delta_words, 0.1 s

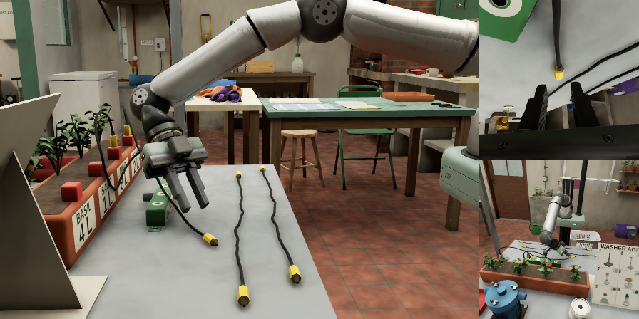R -82 257 736, 42 71 -57, 81 0 59, 26. Base. Camera 316, 0 24 97, 100 1 0

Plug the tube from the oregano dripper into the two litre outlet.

R right 11 down 11 near 15 cw 2 B500500500
